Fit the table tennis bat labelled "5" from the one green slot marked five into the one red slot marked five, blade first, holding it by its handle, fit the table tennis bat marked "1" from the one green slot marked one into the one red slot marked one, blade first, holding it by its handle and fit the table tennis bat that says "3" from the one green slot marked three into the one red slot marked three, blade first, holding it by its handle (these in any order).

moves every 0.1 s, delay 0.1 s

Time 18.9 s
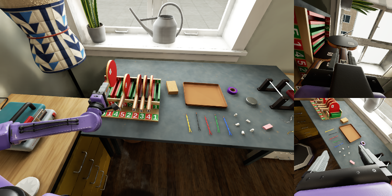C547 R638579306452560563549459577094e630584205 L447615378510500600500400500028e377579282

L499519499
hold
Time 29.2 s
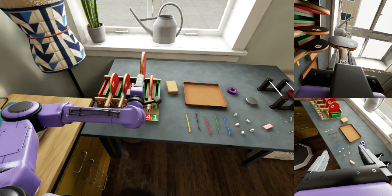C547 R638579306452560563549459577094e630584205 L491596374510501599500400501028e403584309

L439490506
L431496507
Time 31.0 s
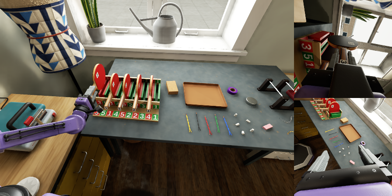C547 R638579306452560563549459577094e630584205 L427621381509500600500400500028e372579273

hold
hold
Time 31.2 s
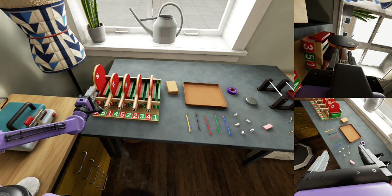C547 R638579306452560563549459577094e630584205 L427621380509500600500400500028e372579273

hold
L501496499501502500500
L502494499501503500500
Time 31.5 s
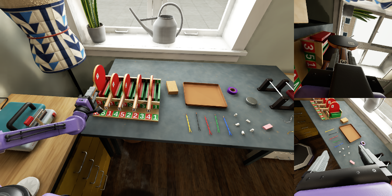C547 R638579306452560563549459577094e630584205 L427622380509500600500400500028e372579273

L501496498502504500500
L501500499
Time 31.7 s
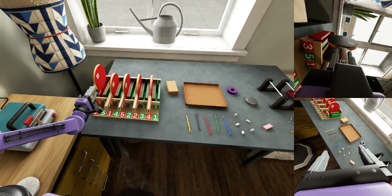C547 R638579306452560563549459577094e630584205 L428621380511500599500400500028e372578273

L500503499
L500504500
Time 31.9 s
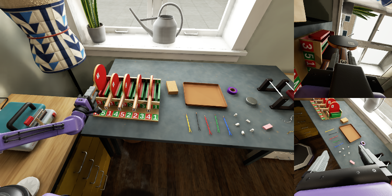C547 R638579306452560563549459577094e630584205 L428621380513499599500400499028e372578272

hold
hold
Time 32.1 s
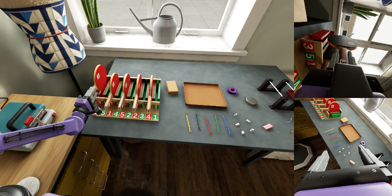C547 R638579306452560563549459577094e630584205 L428622380513499599500400499028e372579272

hold
hold
L500502500
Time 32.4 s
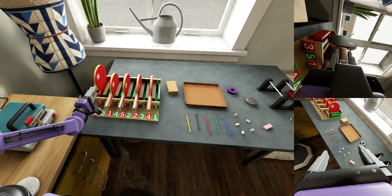C547 R638579306452560563549459577094e630584205 L428622380513499599500400499028e372579273

L500505500
L500507500
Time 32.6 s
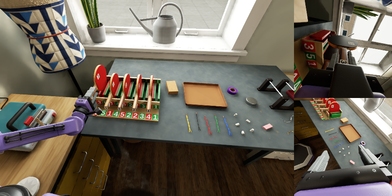C547 R638579306452560563549459577094e630584205 L428622380513499599500400499028e372579273

L500507499
L500507499
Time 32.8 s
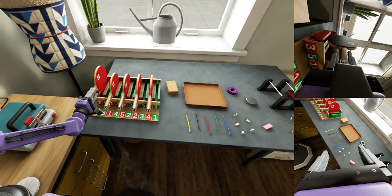C547 R638579306452560563549459577094e630584205 L428623380513499599500400499028e372579273

L500507499
L500505500
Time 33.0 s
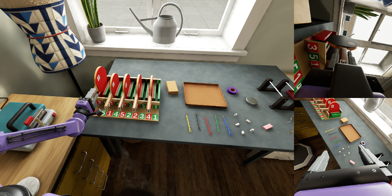C547 R638579306452560563549459577094e630584205 L428625380513499599500400499028e373579274

hold
hold
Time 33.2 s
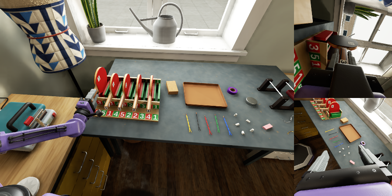C547 R638579306452560563549459577094e630584205 L428626380513499599500400499028e373580274

hold
hold
L500507500
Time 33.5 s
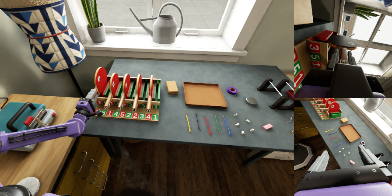C547 R638579306452560563549459577094e630584205 L428626380513499599500400499028e373580274

L500515500
L500522500e504511506
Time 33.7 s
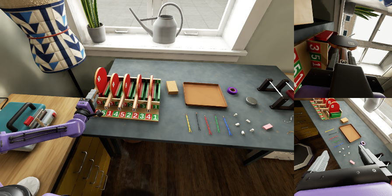C547 R638579306452560563549459577094e630584205 L428627380513499599500400499028e373580274

L500524500e505512508
L500521499e504510506
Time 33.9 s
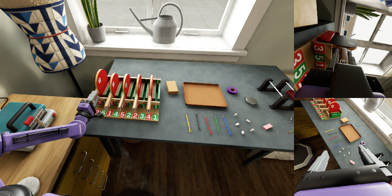C547 R638579306452560563549459577094e630584205 L428630380513499599500400499028e374581276

L500516499e504506507
L500509499500500500500
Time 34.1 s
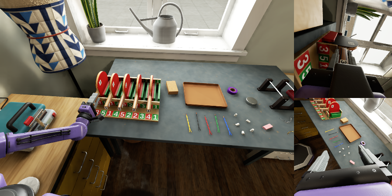C547 R638579306452560563549459577094e630584205 L428634380513499599500400499028e374583277

hold
L500501500
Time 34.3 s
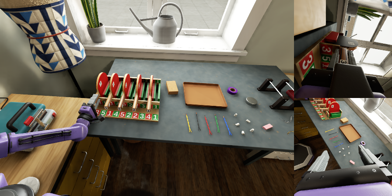C547 R638579306452560563549459577094e630584205 L428635380513499599500400499028e375584278

hold
hold
L500501500500500500517
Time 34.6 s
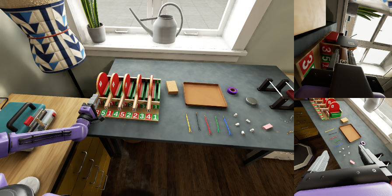C547 R638579306452560563549459577094e630584205 L427635380513499599500400499028e375584278

hold
hold
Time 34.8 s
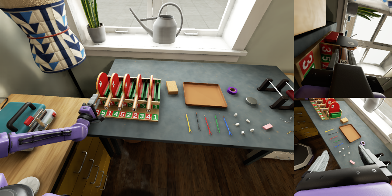C547 R638579306452560563549459577094e630584205 L427635380513499599500400499042e375584278

hold
L500500498
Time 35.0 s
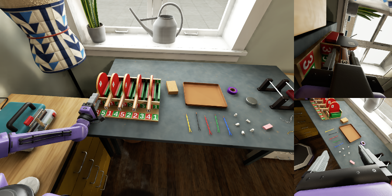C547 R638579306452560563549459577094e630584205 L428635380513499599500400499045e375584278

L499500488
L498500475
